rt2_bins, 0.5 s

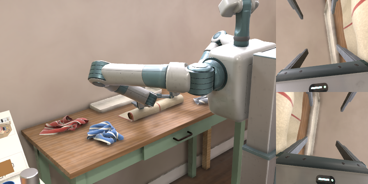R 696 -74 973, 94 30 -15, 16 0 99, 127. L 698 89 973, 94 -31 -16, -16 1 -99, 128. Base. Camera -717 1181 1622, 73 -59 -34, -64 -77 -4

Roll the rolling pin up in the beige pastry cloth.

0 113 128 145 128 128 128 1 113 128 145 128 128 128 0 128 128 128
